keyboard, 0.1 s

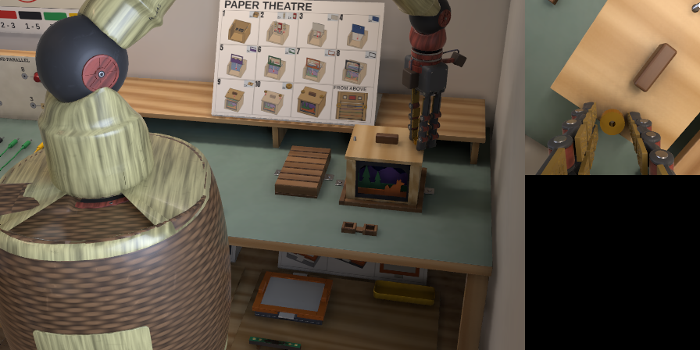R 311 764 1381, 0 100 -1, -40 0 92, 34. Base. Camera 1708, -3 52 85, 100 5 0

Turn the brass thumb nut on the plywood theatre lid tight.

> x17
